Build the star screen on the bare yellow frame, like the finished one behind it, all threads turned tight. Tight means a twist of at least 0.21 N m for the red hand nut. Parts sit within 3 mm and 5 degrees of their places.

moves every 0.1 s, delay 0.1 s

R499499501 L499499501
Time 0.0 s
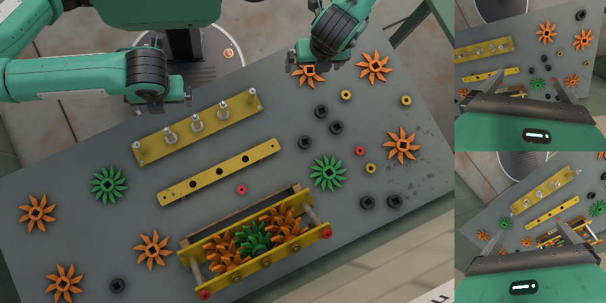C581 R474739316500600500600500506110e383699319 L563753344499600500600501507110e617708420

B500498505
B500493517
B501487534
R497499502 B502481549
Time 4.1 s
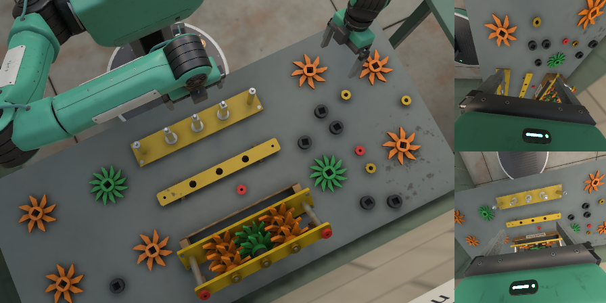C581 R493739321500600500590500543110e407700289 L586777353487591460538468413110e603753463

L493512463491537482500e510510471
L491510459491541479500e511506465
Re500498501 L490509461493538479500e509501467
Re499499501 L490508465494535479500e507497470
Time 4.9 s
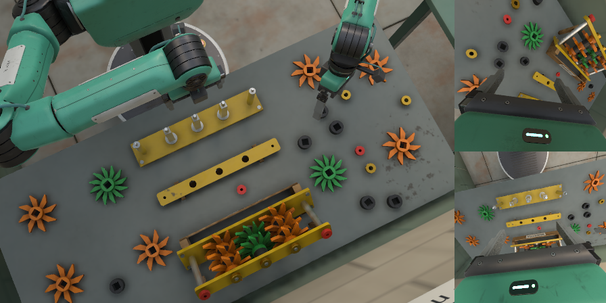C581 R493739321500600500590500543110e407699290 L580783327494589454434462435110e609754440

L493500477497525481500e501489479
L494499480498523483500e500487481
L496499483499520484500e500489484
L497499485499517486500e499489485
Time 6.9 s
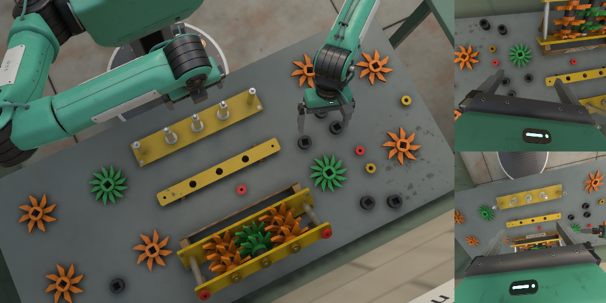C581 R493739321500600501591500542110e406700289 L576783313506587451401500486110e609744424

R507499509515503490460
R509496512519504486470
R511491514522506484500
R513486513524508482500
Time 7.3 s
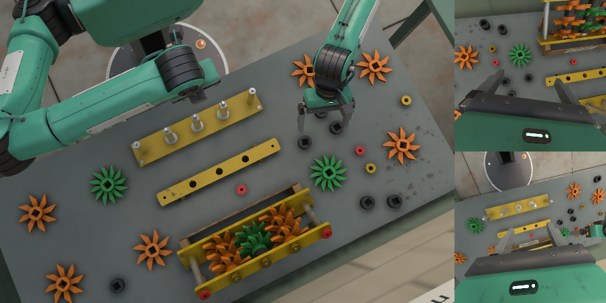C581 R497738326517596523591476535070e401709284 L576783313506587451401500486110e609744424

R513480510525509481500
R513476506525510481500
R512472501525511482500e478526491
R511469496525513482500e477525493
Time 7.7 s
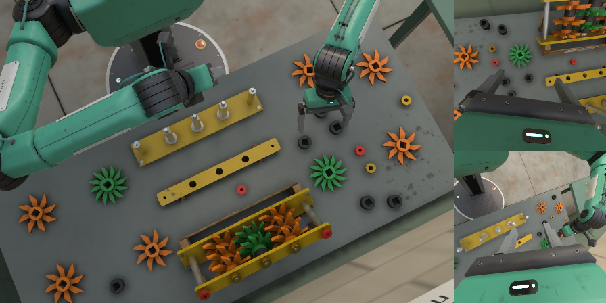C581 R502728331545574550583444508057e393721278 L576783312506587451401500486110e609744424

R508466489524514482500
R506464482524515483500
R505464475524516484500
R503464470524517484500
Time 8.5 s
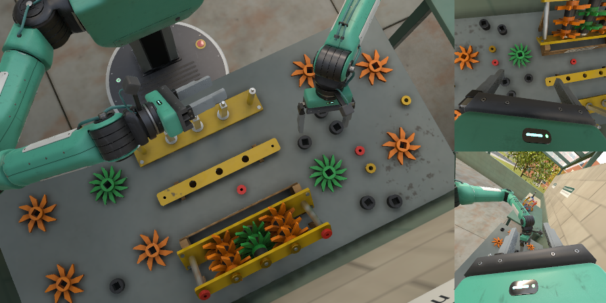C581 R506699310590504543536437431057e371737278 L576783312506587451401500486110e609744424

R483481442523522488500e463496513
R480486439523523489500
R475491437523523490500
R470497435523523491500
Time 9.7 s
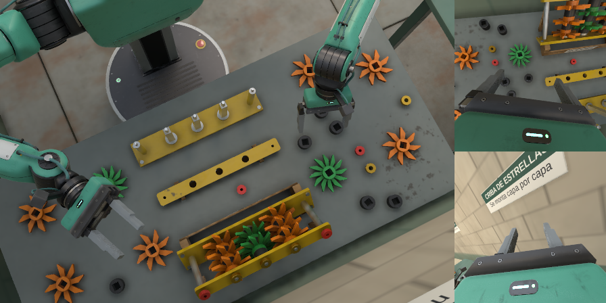C581 R460708235570487430435528430057e333716305 L576783313506587451401500486110e609744424

R437555469524524502500e479530506
R437557478525524503500e480528508
R436558487525524503500e481523511
R434561494525523504500e482523512
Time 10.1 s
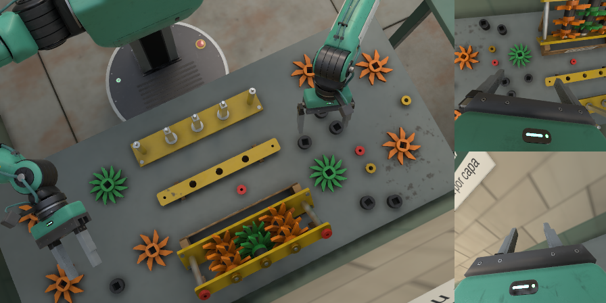C581 R433730224541518411416545470057e324728308 L576783312507587451401500486110e609744424

R434561503525522505500e482524513
R435559512526522506500
R435558521526522507500
R437554529526520507500
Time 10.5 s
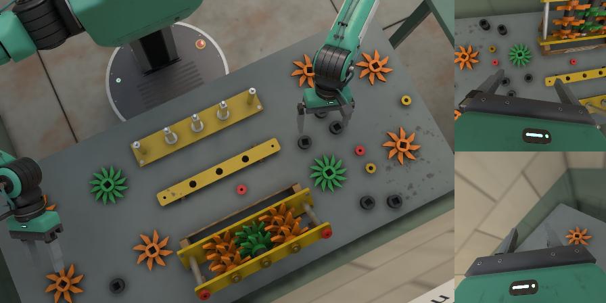C581 R405756226509552415410541515057e316738315 L576783312507587451401500486110e609744424

R439550537526519508500
R442545542526519509500
R451537543524516508500
R460528539520513507500
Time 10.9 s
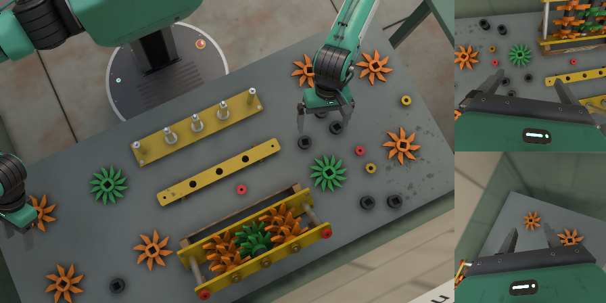C581 R379776243481579441416518551057e310748322 L576783313507587451401500486110e609744424

R472518529515509506500
R482511519510506504500
R491505509506503502500
hold
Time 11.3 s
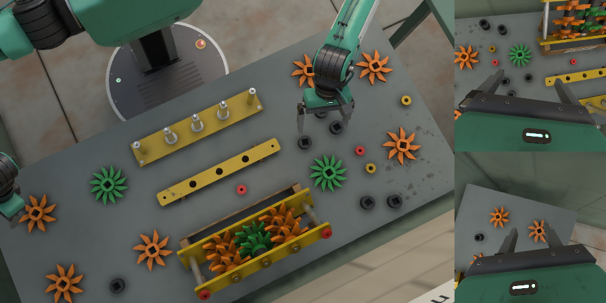C581 R368783255469586460422501562057e308752326 L576783312507587451401500486110e609744424

R501500499
hold
hold
hold
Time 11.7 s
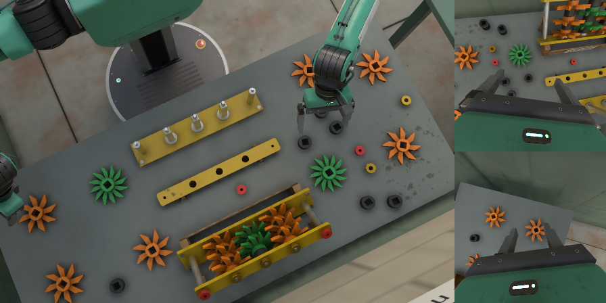C581 R367783255469587461422500563057e308752325 L576783312507587451401500486110e609744424

R501501498
R501502497
hold
R501501499
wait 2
R499511500 L500511499500500500460
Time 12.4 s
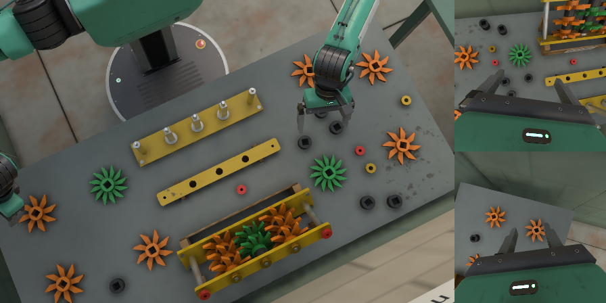C581 R368783255469587461422500563057e309751325 L576783312507587451401500486110e609744424

R498522501 L499523499500500500460
R498534502 L498534498500500500460
R498541502 L498541498500500500477
R497545503 L498546499
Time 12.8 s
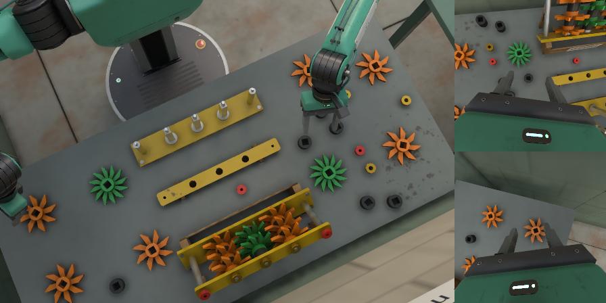C581 R367793256469587461422500563057e307755328 L575793312507587451401500486057e609749424

R497544503 L498545499e500512497
R498546503 L497545499e500510495
R498545503 L497544498
R498538502 L498539498
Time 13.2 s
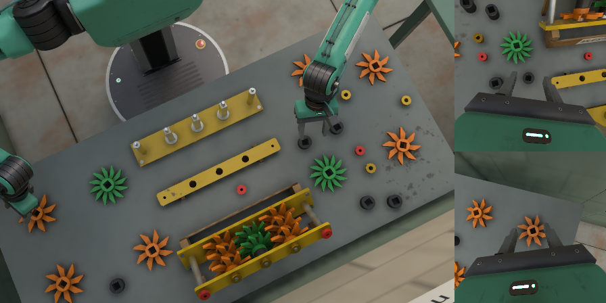C581 R366812257469587461422500563057e306757329 L574812312507587451401500486057e609754422

R498530502 L499531499
R499521501 L499521499
R500513500 L499514500
R500507499 L500507499
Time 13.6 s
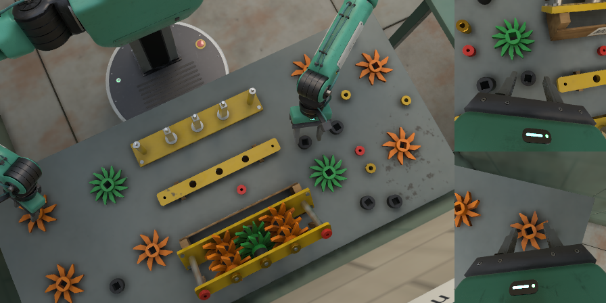C581 R365824258469587461422500563057e307756329 L573824312507587451401500486057e609757420

hold
hold
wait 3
L501501500
L502501500
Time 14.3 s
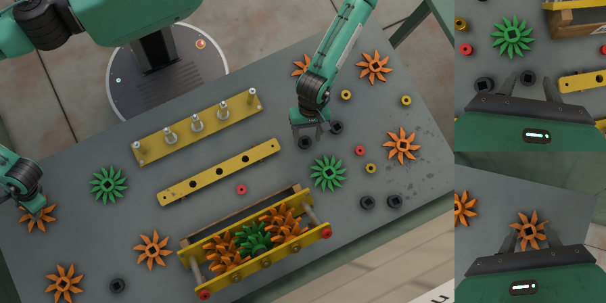C581 R365825258469587461422500563057e307756329 L573825312507587451401500486057e609758420

hold
hold
hold
L501515498
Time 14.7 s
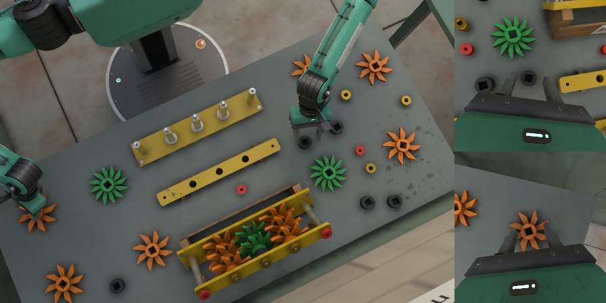C581 R365825258469587461422500563057e307756329 L574825312507587451401500486057e609758420

L502527498
L502527498
L501517499
L500510500
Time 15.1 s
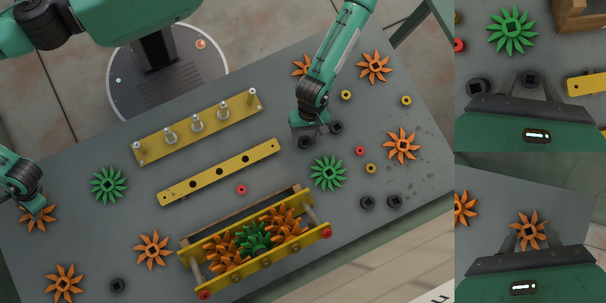C581 R365825258469587461422500563057e307756329 L574834311507587451401500486057e609761419

L500506499
hold
L501502499
L501501500500500500460
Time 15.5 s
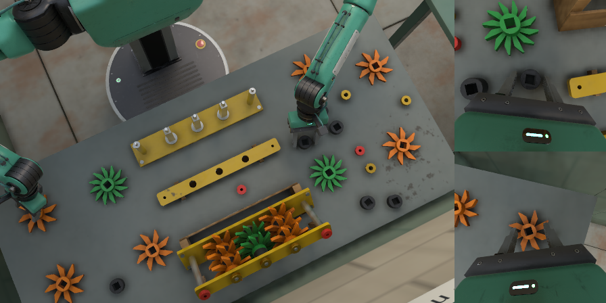C581 R365825258469587461422500563057e307756329 L574835311507587451401500486057e609762419

L501501500500500500460
L500501499500500500460
L500501499500500500490
L500499499500500500490
L501489499500500500490
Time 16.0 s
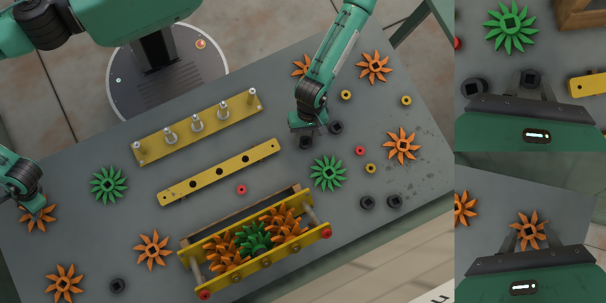C581 R365825258469587461422500563057e307756329 L574835311507587450401500486040e609762419

L499477499
L491465501500499500500
L481460502
L470462504500498500500
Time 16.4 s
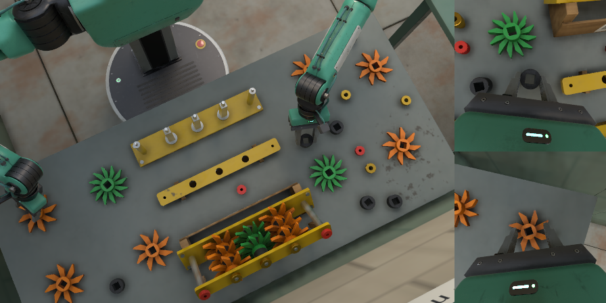C581 R365825258469587461422500563057e307756329 L572824312508586450401500485040e609758420

L462468505500497500500e499486484
L458472505500496500500
L457473505500495500500
L457474506501495500500
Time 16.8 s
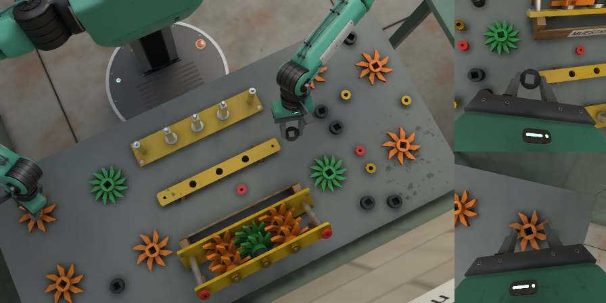C581 R365825258469587461422500563057e307756329 L555810314510586450402500481040e608753411

L457473506500495500500
L457474506500495500500
L457474506500494500500
L457474505500494500500
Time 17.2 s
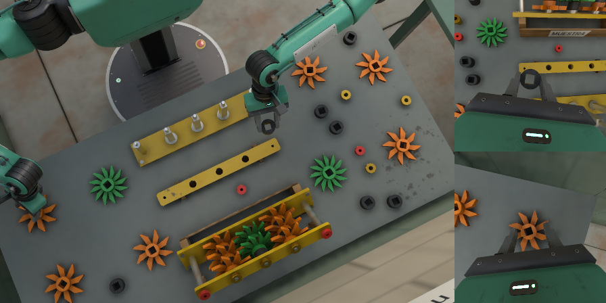C581 R365825258469587461422500563057e307756329 L539800317514586451403501474040e606749399

L458474505500495501500e479477457
L457476506500495501500
L455479507501495500500
L453486506501495500500
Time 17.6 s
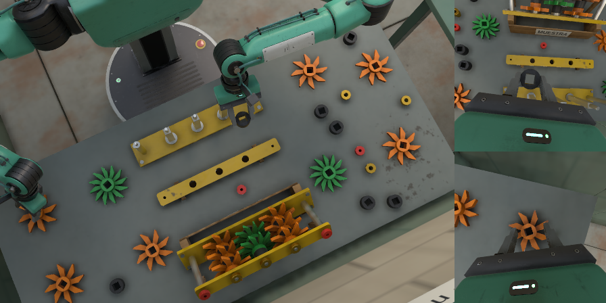C581 R365825258469587461422500563057e307756329 L518787320518586453406500465040e594737375

L451493506500495500500
L452503507500495500500
L455511506500496500500
L470521504500498501500
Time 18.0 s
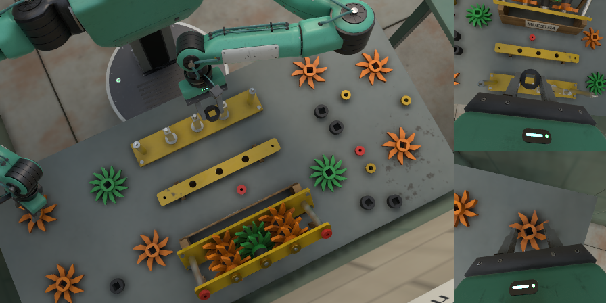C581 R364825258469587461422500563057e307756329 L499785322521586454409501459040e580733358

L486527502
L497524501500500501500
L500516500
R501500500 L501508499
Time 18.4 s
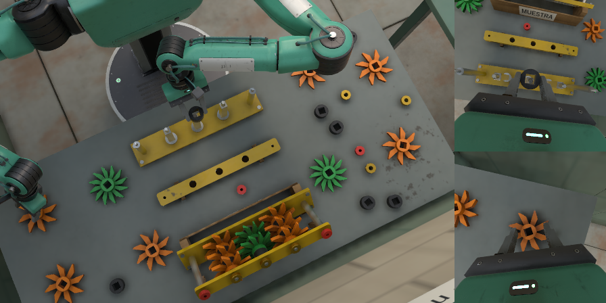C581 R365825258469587461422500563057e307756329 L490795324522587455410500457040e571739349

hold
hold
hold
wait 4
L499502501
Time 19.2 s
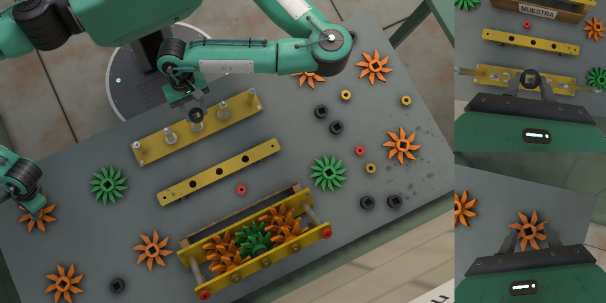C581 R364825258469587461422500563057e306756329 L490796323522587455410500457040e571739349

L497504502500499500500
L497507502
R501501499 L499510501
R502504500 L501513500
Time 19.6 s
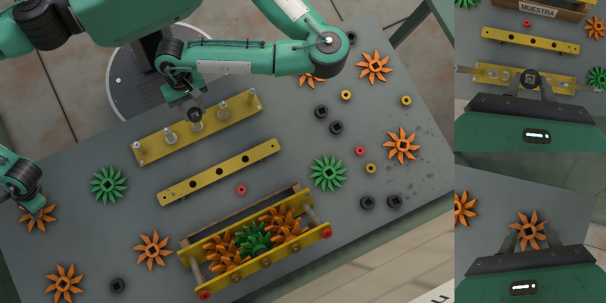C581 R364825258469587461422500563057e307756329 L489798324522586455410501456040e569741347

R502507500 L502515499
R501510500 L501515499
R501512500 L501513500
R501510500 L501511500
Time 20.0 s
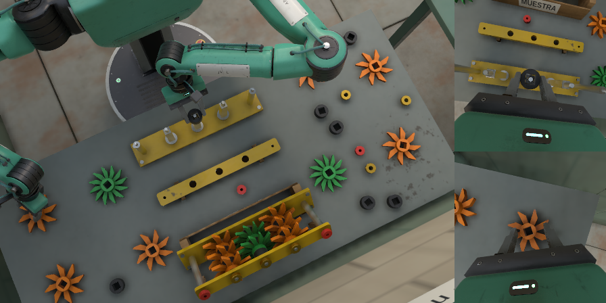C581 R364828259469587461422500563057e307756328 L489803324522586455410501456040e569744347

R502506499 L502509499
hold
R501501500 L501502500
hold
